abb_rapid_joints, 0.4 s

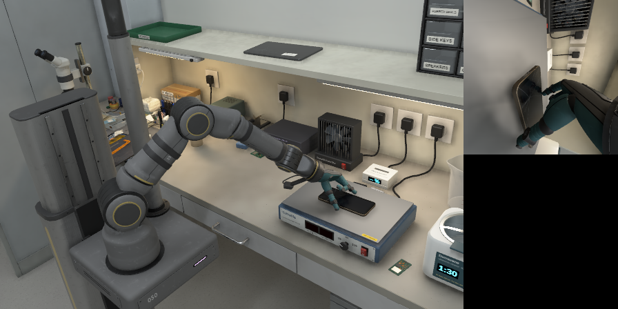R joints -68 43 -2 89 73 -15 -117, 358 525 79, 67 0 -74, 0 100 0, 61, tips 13 -10 103, 13 89 104, 5 37 59. Torso joints 470. Camera 872 -408 810, -63 61 -47, 73 68 -9
MoveAbsJ [-67.8,42.7,-1.7,89.5,72.7,-14.7,-116.6], vmax, fine, tool0;
g_MoveTo 60.6;
Set_thumb [12.8,-10.1,103.3];
Set_index [13.2,88.9,103.7];
Set_middle [5.1,37.2,59.2];
Set_torso [470.0];

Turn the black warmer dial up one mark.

MoveAbsJ [-68.2,42.1,-2.3,89.5,75.1,-14.2,-118.8], vmax, fine, tool0;
Set_thumb [12.4,-10.5,103.2];
Set_index [13.3,88.8,103.5];
Set_middle [5.1,36.4,62.4];
